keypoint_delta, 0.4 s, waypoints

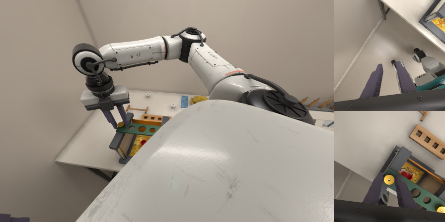R -191 368 281, 0 100 0, 96 0 28, 32. L -285 291 -25, 0 100 0, 80 0 60, 35. Base. Head -57 46. Camera 559, 0 72 69, 100 0 0

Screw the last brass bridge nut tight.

R501500500529501466468501534 L500500500496500497504500503 B500500500 E500500
